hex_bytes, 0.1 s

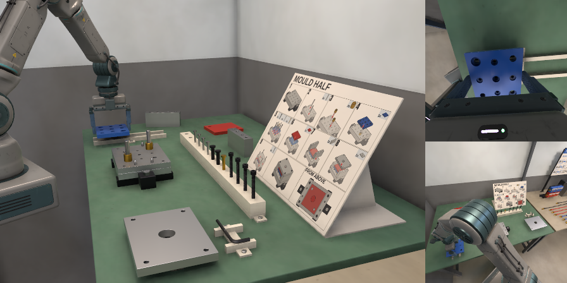R -372 365 1406, 0 100 0, 95 0 32, 110. Base. Camera 1263, -1 29 96, 100 3 0

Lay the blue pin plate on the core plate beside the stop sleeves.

754816736800800800174800800800
